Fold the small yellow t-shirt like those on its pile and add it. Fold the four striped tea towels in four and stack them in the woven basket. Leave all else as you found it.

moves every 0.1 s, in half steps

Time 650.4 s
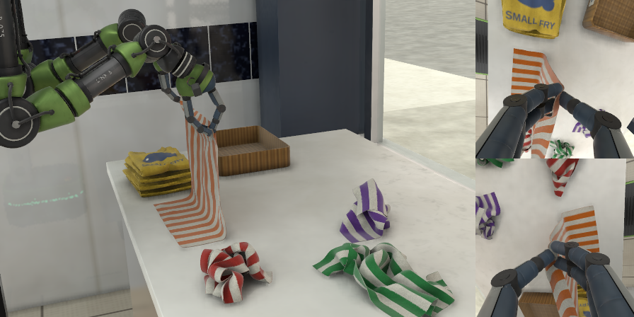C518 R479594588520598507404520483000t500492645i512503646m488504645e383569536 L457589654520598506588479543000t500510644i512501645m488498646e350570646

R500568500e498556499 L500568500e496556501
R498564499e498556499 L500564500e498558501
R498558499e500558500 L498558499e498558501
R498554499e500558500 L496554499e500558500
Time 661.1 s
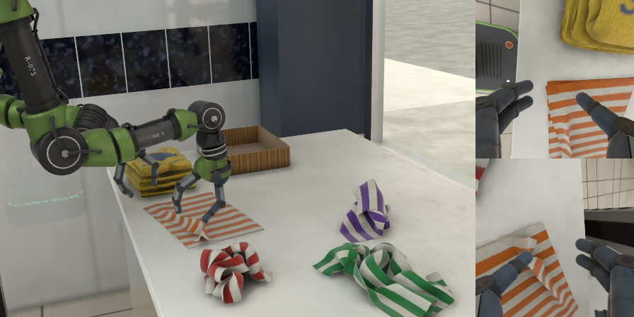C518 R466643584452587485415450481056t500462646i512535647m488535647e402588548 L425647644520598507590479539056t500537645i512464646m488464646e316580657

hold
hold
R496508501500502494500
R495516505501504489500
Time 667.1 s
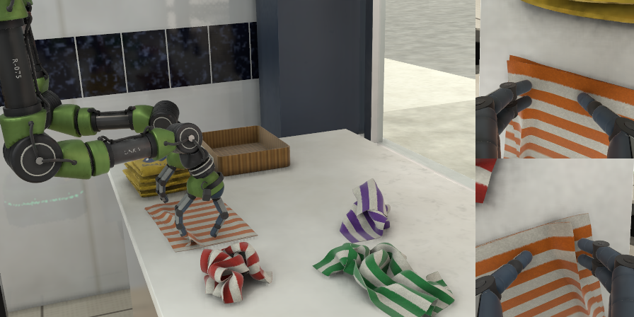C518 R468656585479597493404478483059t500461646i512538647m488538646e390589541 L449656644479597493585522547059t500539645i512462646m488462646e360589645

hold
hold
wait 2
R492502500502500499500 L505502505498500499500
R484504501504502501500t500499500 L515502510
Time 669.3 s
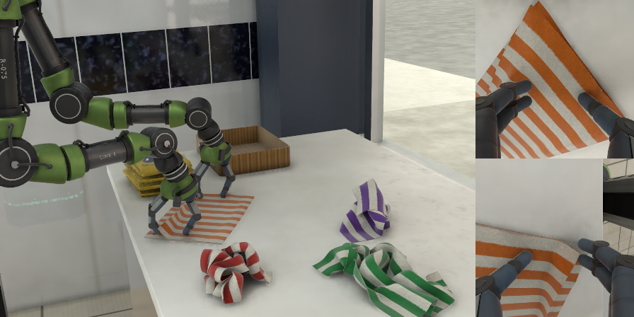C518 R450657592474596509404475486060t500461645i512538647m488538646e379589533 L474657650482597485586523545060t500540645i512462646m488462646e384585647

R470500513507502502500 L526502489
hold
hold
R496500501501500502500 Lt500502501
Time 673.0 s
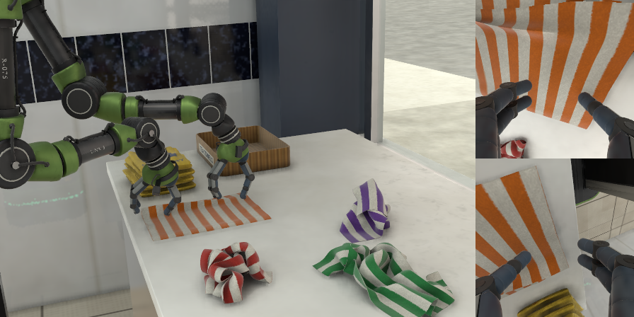C518 R438650609471592526405474486061t500460646i512538647m488538646e379588529 L487650632488597477589521540060t500540646i512462646m488462646e392582643

R579494471492488479500 L443492535508508492500
R578496474492488479500 L443494533508508492500
R577496478490486478500 L444494528510508491500
R578498488488484479500 L443498520512510490500
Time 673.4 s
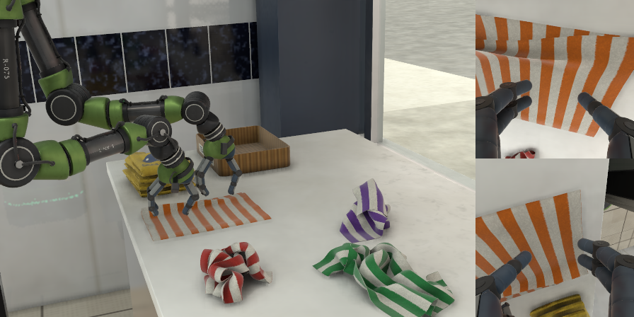C518 R451649605479596521403483480060t500460646i512538647m488538646e380589533 L478649637492598482592515537060t500540646i512462646m488462646e380586644

R579502500485484477500 L445502511514510490500
R581506508483482478500 L445506505514510490500
R580508513483482478500 L449508502514510492500
R581510514483482478500 L449510502514512492500
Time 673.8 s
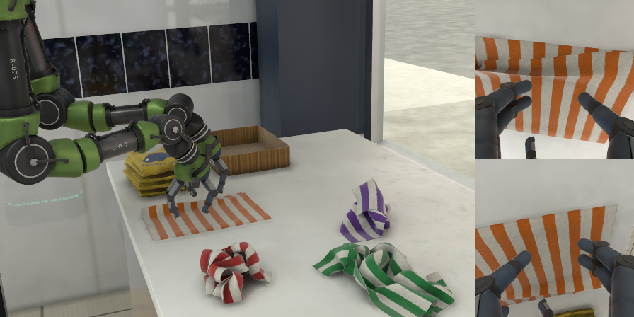C518 R464650605489599511404492472060t500460646i512538647m488538646e387589539 L470650639496599489594507533060t500540646i512462646m488462646e369588645

R577508514484484480500 L451508502514512492500
R557506509487488483500 L463506500
L477502500
L489500499
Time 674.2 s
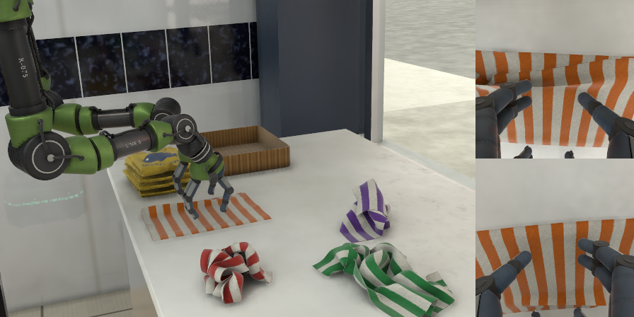C518 R474651606497600503406499465060t500460646i512538647m488538646e393589544 L464651639500600495596502528060t500540646i512462646m488462646e361589645

hold
hold
hold
R501504498502498499500 L502506493
R503510495 L505512488499502498500
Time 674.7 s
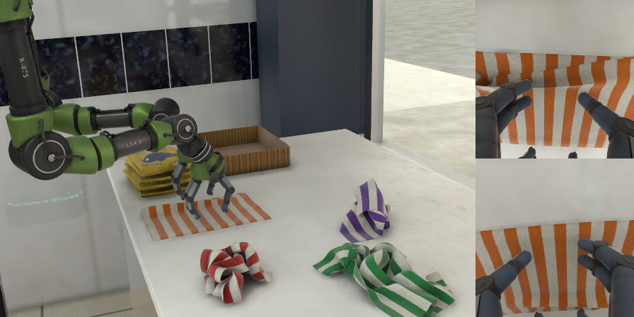C518 R475652607498600503406499465060t500460646i512538647m488538646e393589544 L464651639500600496596502528060t500540646i512462646m488462646e361589645

R504516493502498501500 L508518483
R504518493502498501500 L509520481
R504518493502498501500 L510522483499502498500
R502520493 L508522483
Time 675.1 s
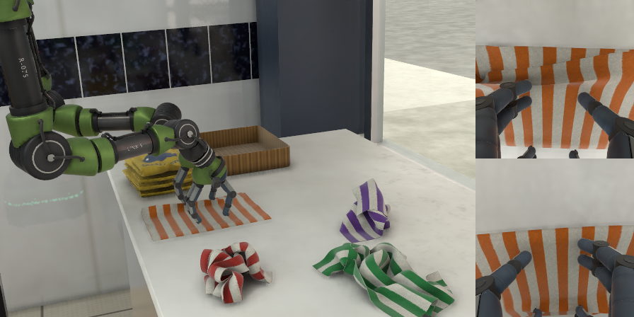C518 R476654606498600504407499464060t500460646i512538647m488538646e393589544 L465654636500600495596501527060t500540646i512462646m488462646e363589645

R501522496502498499500 L505524488
R499524498 L500524494
R499518498 L499518498
hold
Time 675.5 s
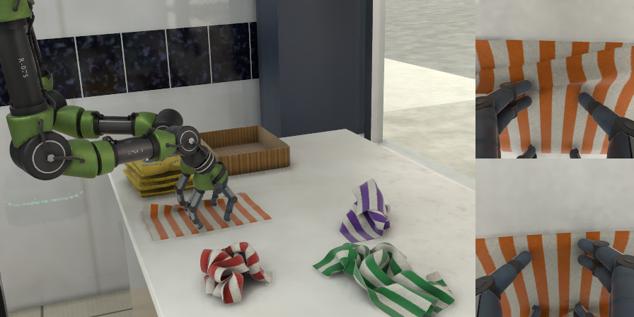C518 R476658605498600505407499463060t500460646i512538647m488538646e393589544 L466658635501600495596501527060t500540646i512462646m488462646e364589644

hold
R498500501
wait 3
L498500499
R498502501 L498502499
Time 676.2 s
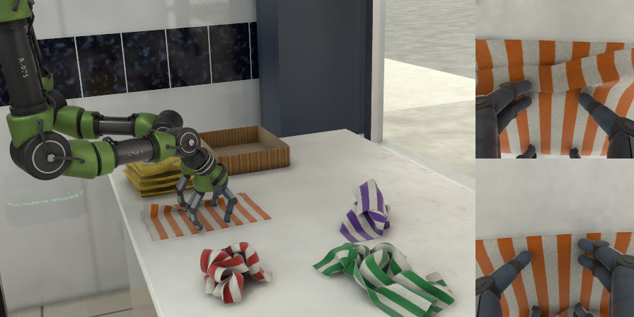C518 R476659605498600505407500463060t500460646i512538647m488538646e393589544 L466658635501600495596501527060t500540646i512462646m488462646e364589644

R498504501 L498506499
R498508501 L498508501
R498508499 L498508501
R498510499
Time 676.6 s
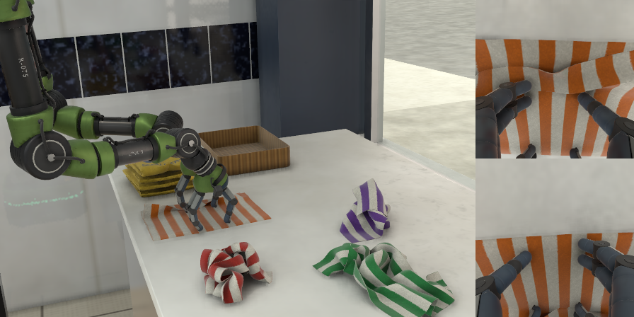C518 R476659605498600505407500463061t500460646i512538647m488538646e393589544 L466659635501600495596501527060t500539646i512462646m488462646e364589644

Li500500501
L498506501
Ri500499500
Lt500499499
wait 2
Rt500504500i500496501m500497500 Lt500497500i500503501m500503500
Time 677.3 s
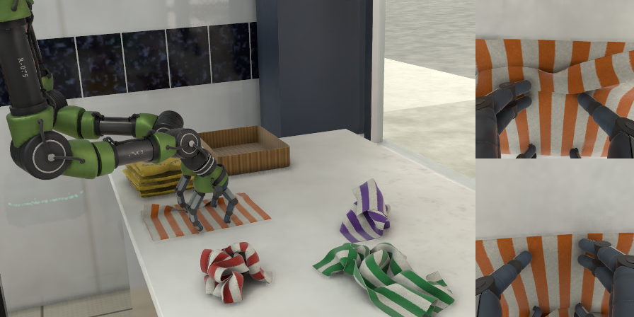C518 R476659605498600505407500463060t500461645i512539646m488538646e394589544 L466659635500600495596501527059t500539645i512462646m488462646e365589644

Rt500505500i500495501m500495500 Lt500495501i500505501m500505501
R498506499
Rt500505500i500495500m500495500 Lt500495500m500505500
Rt500505500i500495500m500495500 L498504501t500495500i500505500m500505500
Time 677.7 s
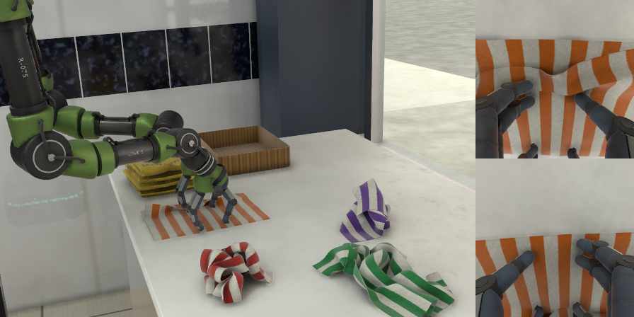C518 R476659605498600505407500463052t500465645i512536646m488533647e394589544 L466659635500600495596501527052t500534646i512464646m488467647e365589644

Rt500505500i500495500m500495500 Lt500495500i500505500m500506500
Rt500505500i500495500m500495500 Lt500495500m500505500
R495506497t500505500m500495500 Lt500495500i500505501m500505500
Rt500505500i500496501m500495500 L496506499t500495500m500506500
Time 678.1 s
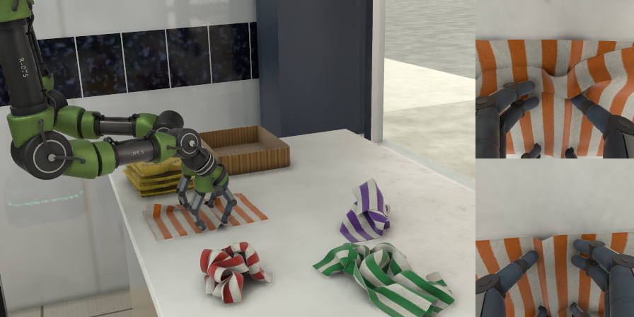C518 R476659605498600505407500463043t500470645i512532646m488528647e394589544 L466659635500600495596501527042t500529646i512467646m488473647e365589644

Rt500505500i500496501m500495500 Lt500495500i500504501m500506500
Rt500505500i500496501m500495500 Lt500495500i500505500m500506500
Rt500505500i500495500m500495500 L498504501t500495500i500505500m500506500
Rt500505500i500495500m500495500 Lt500495500i500505500m500506500
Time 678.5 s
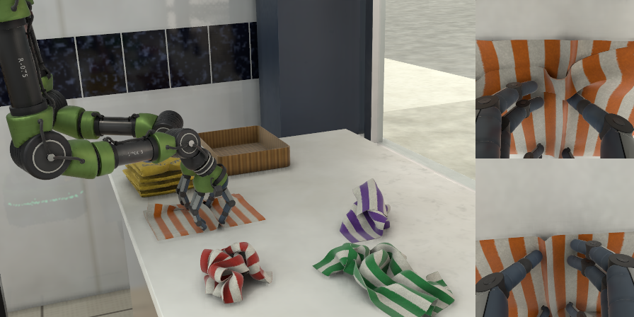C518 R476659605498600505407500463032t500476645i512528646m488523647e394589544 L466659635500600495596501527031t500523646i512470646m488480647e365589644

Rt500505500i500495500m500495500 Lt500495500m500506500
Rt500504500i500496500m500495500 L498506501t500495500i500504501m500506500
Rt500504500i500496500m500495500 Lt500495500i500504501m500506500
Rt500504500i500496500m500495500 Lt500495500i500504501m500506500
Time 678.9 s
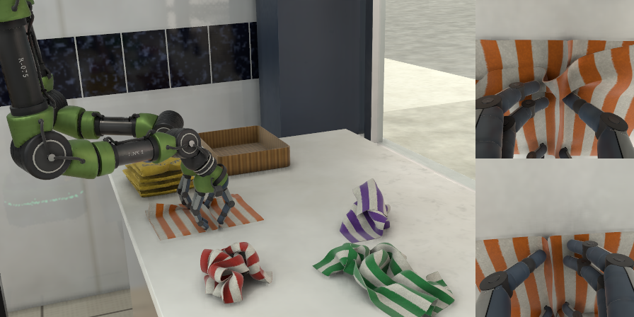C518 R476659605498600505407500463023t500481645i512524646m488517647e394589544 L466659635501600495596501527021t500518646i512473646m488486647e365589644

Rt500504500m500495500 Lt500495500i500505500m500506500
Rt500504500i500496500m500495500 L498504501t500494500i500505500m500506500
Rt500505500m500495500 Lt500494500i500505500m500506500
R497508497t500505500i500496500m500495500 Lt500494499i500505500m500506499
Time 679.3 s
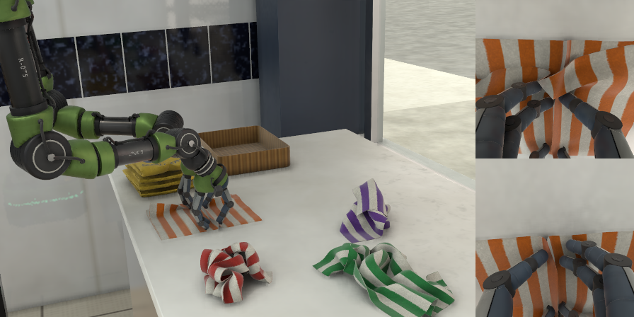C518 R476659605498600505407500463017t500484646i512523646m488512647e394589544 L466659635501600495596501527012t500513646i512476647m488492647e365589644

Rt500505500i500495500m500494500 L496506501t500493499i500505500m500507499
Rt500500499i500499500m500494500 Lt500498499i500505500m500507499
R495508497t500499500m500494500 Li500505500
R495506497m500494500 Li500505500m500502499
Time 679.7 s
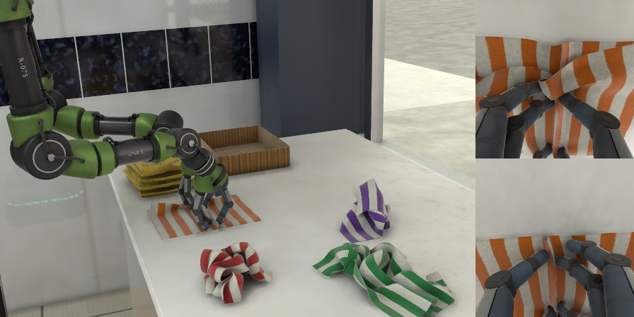C518 R476659605498600505407500463014t500484646i512523647m488506647e394589544 L466659635501600495596500527009t500513646i512478647m488495648e364589644

R497506497m500494499 Li500505500
Rt500509497i500493499m500493497 Lt500498499i500505500
Rt500518492i500486496m500487493 Li500502500
R497508497t500526487i500480493m500482489 Lt500490496i500506498m500509496
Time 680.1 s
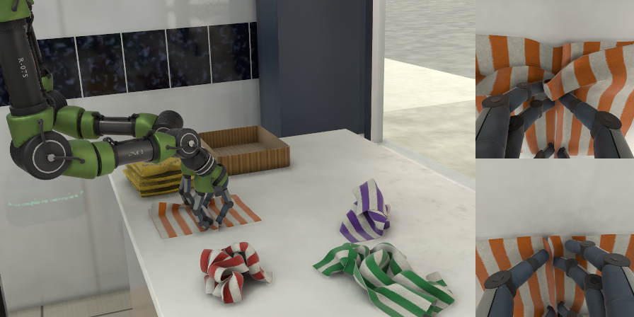C518 R476659605498600505407500463009t500485645i512520646m488503647e394589544 L466659635501600495596501527008t500513646i512481647m488494648e364589644

L496504501t500481491i500512495m500516492
Rm500482490 L496504501t500475486i500518493m500522488
L496504501m500521489
R495506497 L496504501i500510496
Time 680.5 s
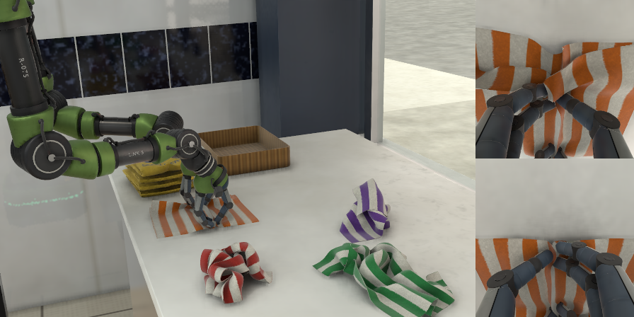C518 R476659605498600505407500463000t500490643i512509643m488503646e393589544 L466659635501600495596500526000t500509644i512490643m488496647e364589644

L496506501
hold
R497508497
hold
hold
R497506497
L497506503
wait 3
R497508497
hold
R497506497
hold
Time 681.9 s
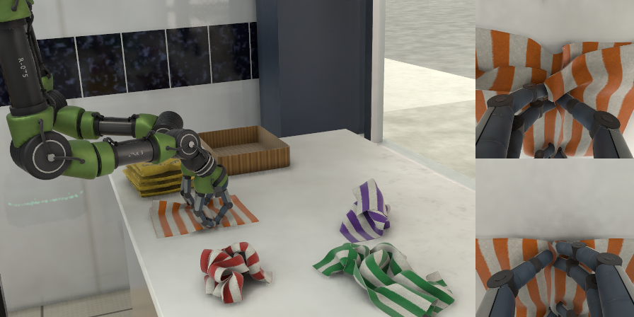C518 R476660606498600506407500463000t500490643i512509643m488503646e394589544 L466659635501600495596500526000t500509644i512490643m488496647e364589644

hold
hold
hold
R497508497
hold
R497506497
hold
hold
hold
hold
R497508497
hold
R497506497
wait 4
R497490497501504502500 L494490502500496500500
R497470497501510502500 L495472504500492500500
R499454496501512502500 L497454503498488501500
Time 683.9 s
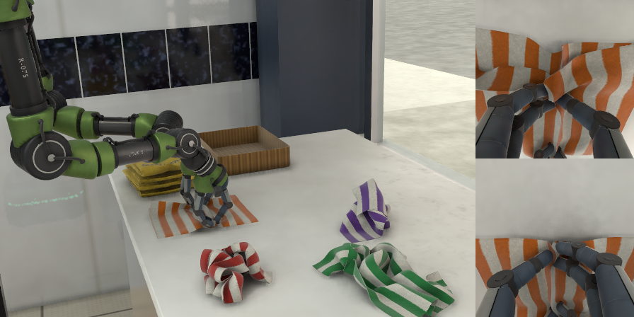C518 R476659606497600506407500464000t500490643i512509643m488503646e393589544 L466658635501600495596500528000t500509644i512490643m488496647e364589644

R499442496500514500500 L497444503498486501500t500479489
R498440494500512500500 L497440503498488501500
R499438496500510500500 L497440503500490500500
R501438498 L499440504499494498500
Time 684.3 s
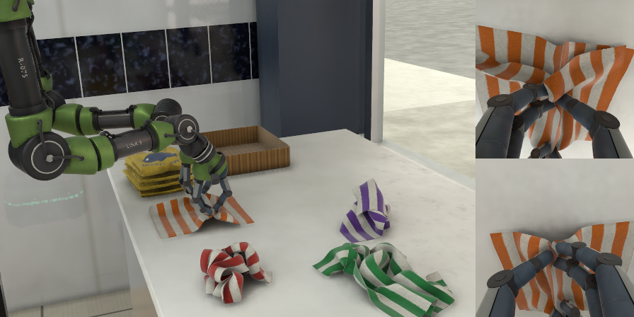C518 R476650606498600507405500470000t500490643i512509643m488503646e392589543 L466649635502600493594500534000t500508644i512490643m488495647e363589645

R504438499500504500500t500519490 L502440506
R504438499501502498500 L502440506499498498500
R504438499501502498500 L502438506
R504438499501502498500 L500438506501498498500
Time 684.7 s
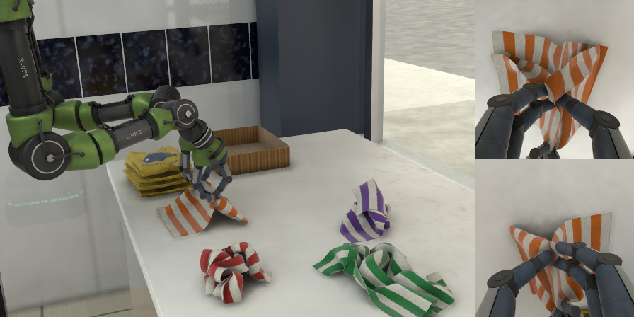C518 R477640606498600508404501472000t500490643i512509643m488503646e393589543 L467640635503600493594500535000t500508644i512490643m488495647e363589645

R504438499 L502438506501500498500
R504438499501500498500 L502438506501500496500
R504438499501500498500 L502438506
R504440499t500519490i500494498 L502438506
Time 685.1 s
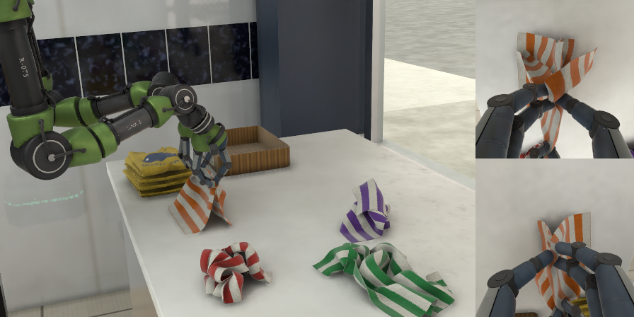C518 R477631606499600509404502472000t500490643i512509642m488504646e393589544 L468631636505600493594498535000t500508644i512490643m488495647e363589645

R504440499501502498500 L502438506499498498500
R504438499 L502438506499498498500
R504438499501502498500i500493497 L502438506
R504438499502500499500 L502438506499500498500
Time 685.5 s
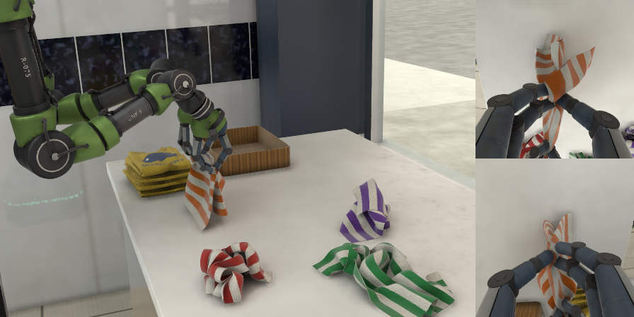C518 R478622607500600510404503472000t500491643i512509643m488504646e395589545 L468622636506599492593497535000t500508644i512490643m488495647e365589644

R504442499504500499500m500480490 L501442504499500498500
R503456497 L501456504
hold
Rt500519490
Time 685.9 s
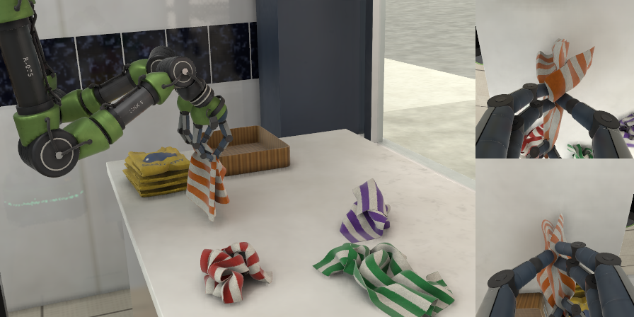C518 R479615607501599512404504472000t500491643i512509643m488504646e397589546 L469615636507599492594496535000t500508644i512490643m488495647e367589644

hold
hold
R499498496
hold
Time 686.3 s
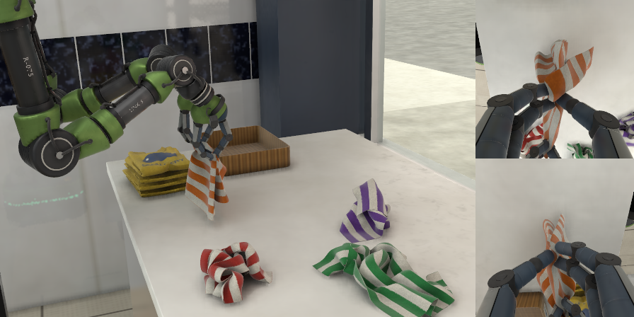C518 R479614607501599512404504472000t500491643i512509643m488504647e397589546 L469614636507599492594496535000t500508644i512490643m488495647e368589644

hold
hold
hold
hold
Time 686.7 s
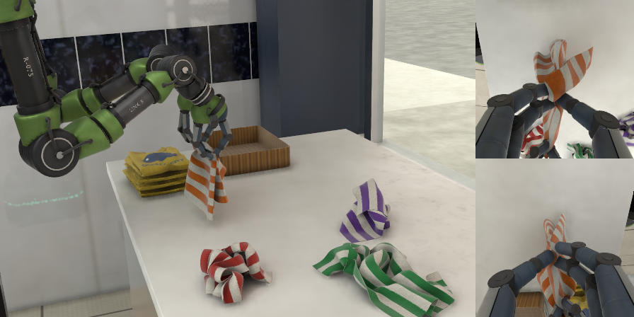C518 R479614607501599512404504472000t500491643i512509643m488504647e397589546 L469614636507599492594496535000t500508644i512490643m488495647e368589644

hold
hold
Lt500480489i500508497
L496498501t500486493i500504499m500516492
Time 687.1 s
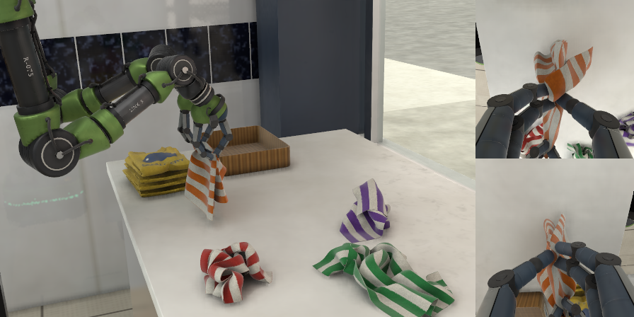C518 R479614607501599512404504472000t500491643i512509643m488504647e397589546 L469614636507599492594496535000t500508644i512490643m488495647e368589644

Lt500490496i500500501m500513495
Lt500493497i500498501m500510496
Lt500495498i500497501m500509496
Lt500496499i500497501m500508497
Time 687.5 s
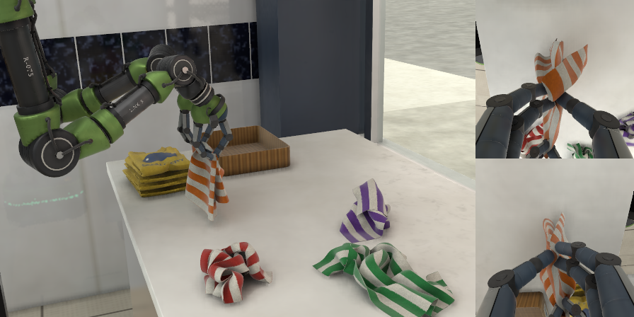C518 R479614607501599512404504472000t500491643i512509643m488504647e397589546 L469614636507599492593496535001t500509644i512487645m488495648e368589644

Lt500497499i500497501m500507497
L497500503
L494500508t500497499
L493502512i500499500m500506497
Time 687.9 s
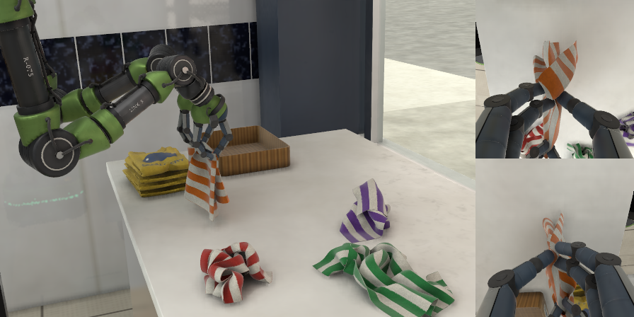C518 R479614607501599512404504472000t500491643i512509643m488504647e397589546 L469614637507599492593496535004t500510645i512484646m488494648e368589644

L492502515t500498499m500506498
L492502515i500499500
L494502514
L494502514m500505498
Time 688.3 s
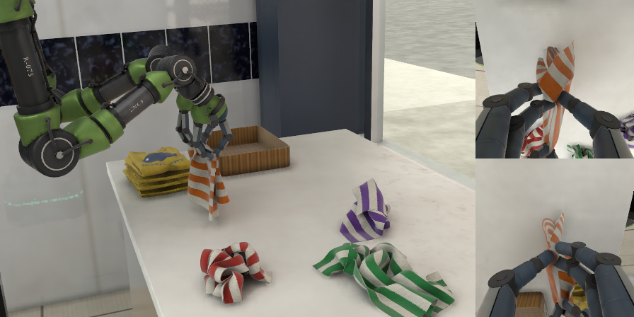C518 R479614607501599512404504472000t500491643i512509643m488504647e397589546 L468615639507599492593496535005t500511645i512483646m488495648e367589645

L494500514
L494500514
L493500512t500498500
L493500510
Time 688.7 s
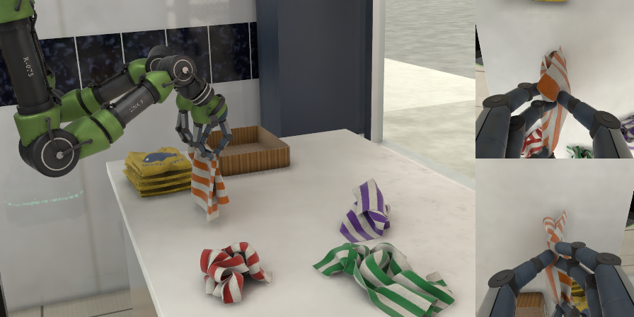C518 R479614607501599512404504472000t500491643i512509643m488504647e397589546 L468615640507599492593496535004t500511645i512483646m488496647e366589645

L494500508
Li500499500
hold
hold
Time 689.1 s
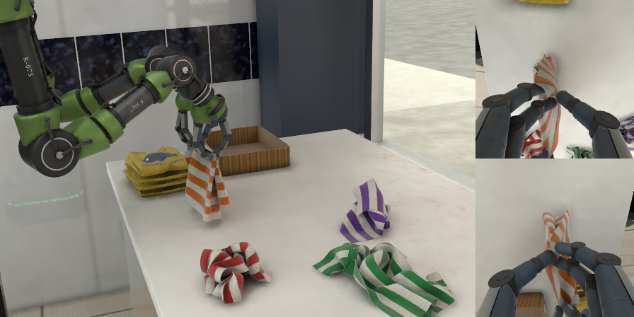C518 R479614607501599512404504472000t500491643i512509643m488504647e397589546 L467615641507599492593496535005t500511646i512482646m488496647e365589645

hold
hold
hold
hold
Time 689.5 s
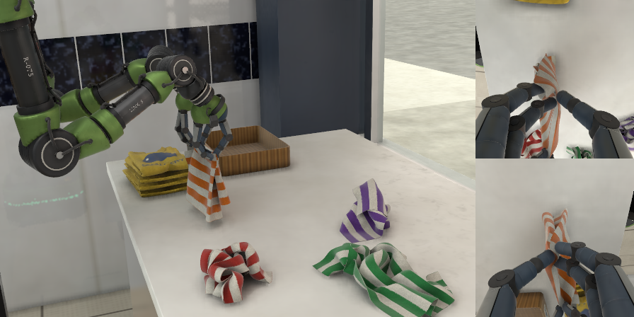C518 R479614607501599512404504472000t500491643i512509643m488504647e397589546 L467615641507599492593496535005t500511646i512482646m488496647e365589645

hold
hold
R498512499 L498512499t500496498i500502500m500505498
R498526499 L498526499t500489495i500508498m500510495
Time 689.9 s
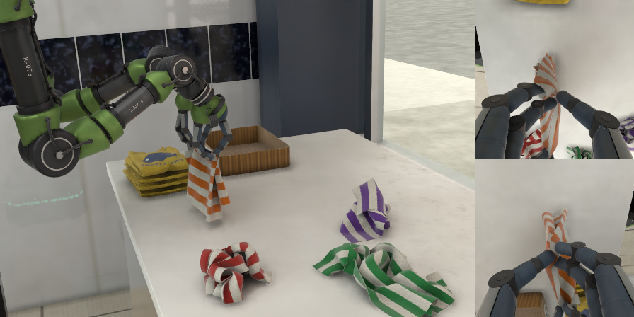C518 R479614607501599512404504472000t500491643i512509643m488504647e397589546 L467615641507599492593496535005t500511646i512482646m488496647e365589645

R498538499 L498538499t500481490i500514495m500517491
R499540496 L498542501t500477487i500516494m500520489
R499542496 L498544501m500521489
R499542496498500501500 L498544501
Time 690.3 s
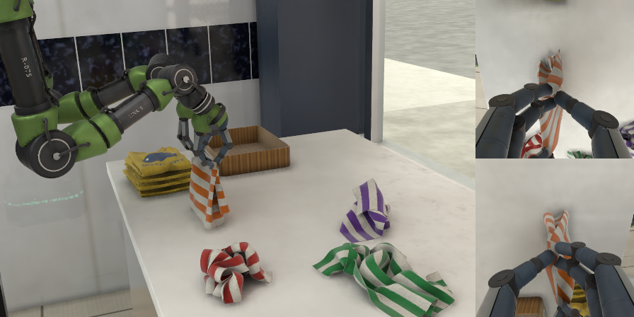C518 R479620607501599512404504472000t500492643i512509643m488504647e395589545 L468621641507599492594496535000t500508644i512492643m488496647e364589645

R499544498 L498544501
R499544498 L498544501
R499544498 L498544501
R497544497 L496544501
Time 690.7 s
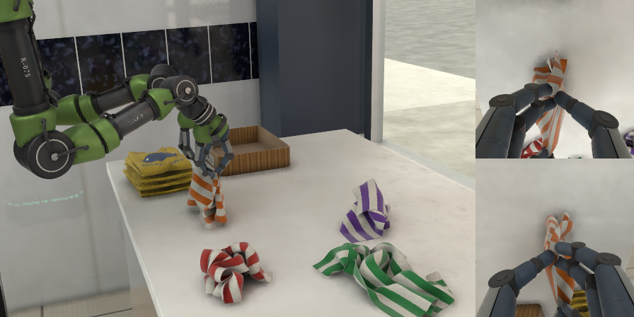C518 R479627607500599511404503472000t500492643i512508643m488504647e395589545 L468628641507599492594496535000t500508644i512492643m488496647e362589645

R497544497 L496544501500500500500
R497542497 L496542501
R499530496 L498532501
hold
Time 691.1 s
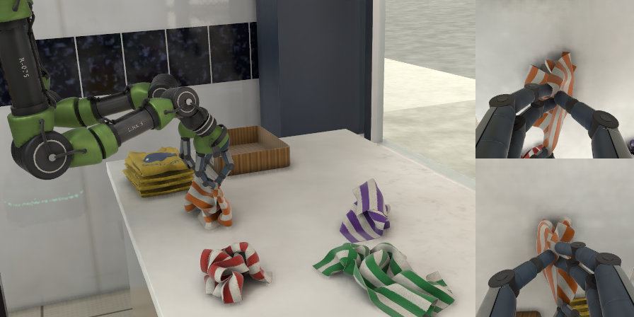C518 R479634607500599511404503472000t500492643i512508643m488504647e394589544 L468635641507599491594496535000t500508644i512492643m488496647e361589645

hold
R498502499
hold
hold
hold
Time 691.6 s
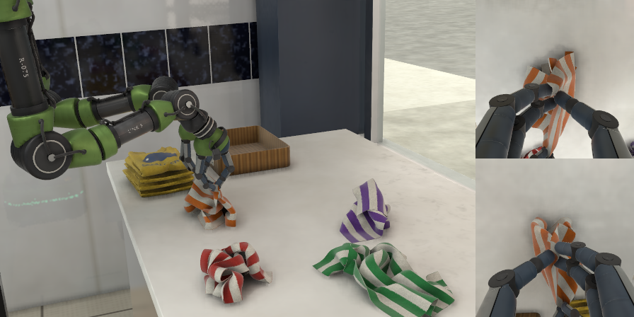C518 R479635607500599511404503472000t500492643i512508643m488504647e393589544 L468636641507599491594496535000t500508644i512492643m488497647e361589645

Rt500516491i500495498m500481490
Rt500504497i500503501m500496496
Rt500486502i500516504m500516500
Rt500477503i500521504m500525500
Rt500475503i500520503m500526500
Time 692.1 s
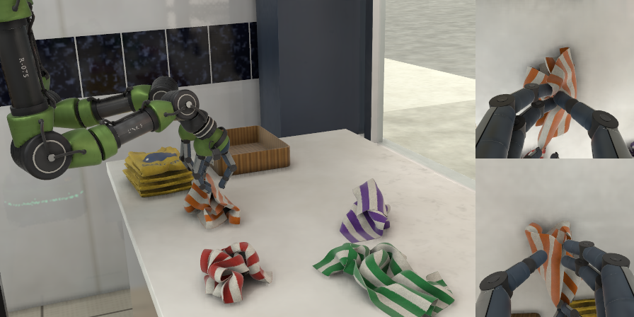C518 R479635607500599511404503472028t500477645i512523646m488520647e393589544 L468636641507599492594496535000t500507644i512492643m488497647e361589645

R499496498t500486501i500511501m500516500
R500490492500502500500t500495500 L499498496
R501482481498506501500m500501500 L500500494
R501474468498510501500t500501500 L501500489
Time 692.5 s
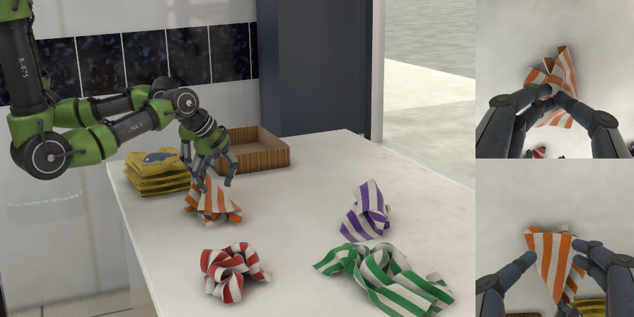C518 R479633605500599510404503474046t500468645i512530647m488531647e393589544 L468636641507599492593496535000t500507644i512492643m488497647e361589645

R503466460498512501500 L503502487
R505462453498512501500 L502502485
R507460450496512501500 L503504482
R507460450496514499500 L503504482
